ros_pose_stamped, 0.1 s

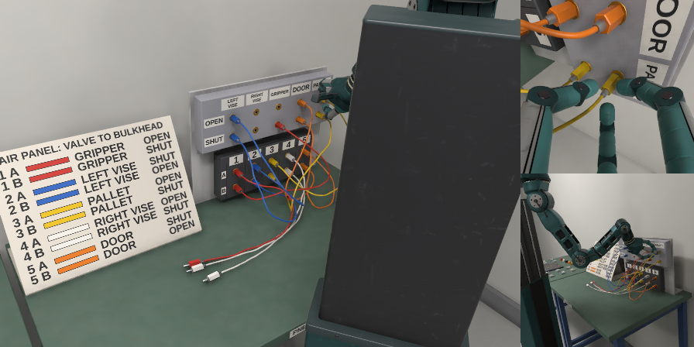R 575 218 265, 73 48 -48, 60 -12 79, 24, tips 0 -20 152, 18 10 153, -17 10 152. Base. Camera -675 63 739, 83 23 -50, 29 -96 5
pose: {position: {x: 0.5750, y: 0.2184, z: 0.2650}, orientation: {x: 0.563, y: 0.651, z: 0.491, w: 0.138}}
gripper: {position: 0.0239}
thumb: {thumb_x: 0.0000, thumb_y: -0.0203, thumb_z: 0.1524}
index: {index_x: 0.0178, index_y: 0.0103, index_z: 0.1527}
middle: {middle_x: -0.0173, middle_y: 0.0100, middle_z: 0.1520}
base: {forward: 0.0000, left: 0.0000, turn_left: 0.000}

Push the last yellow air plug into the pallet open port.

pose: {position: {x: 0.5750, y: 0.2194, z: 0.2650}, orientation: {x: 0.565, y: 0.651, z: 0.488, w: 0.135}}
gripper: {position: 0.0145}
thumb: {thumb_x: 0.0000, thumb_y: -0.0153, thumb_z: 0.1524}
index: {index_x: 0.0128, index_y: 0.0073, index_z: 0.1527}
middle: {middle_x: -0.0143, middle_y: 0.0080, middle_z: 0.1530}
